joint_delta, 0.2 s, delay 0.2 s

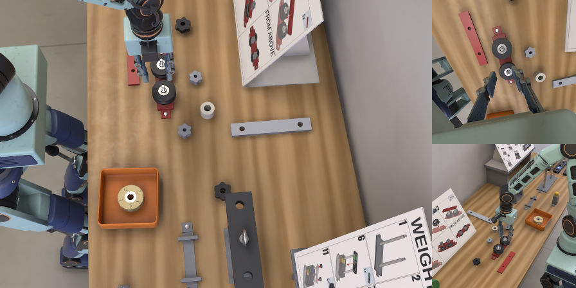R joints 32 14 51 131 -18 40 -58, 363 83 90, 2 0 -100, 100 -1 2, 43. Torso joints 375. Base. Camera 426 -569 1183, 5 39 -92, 100 -10 1

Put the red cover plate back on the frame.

R376487527530507487650500 B500500500
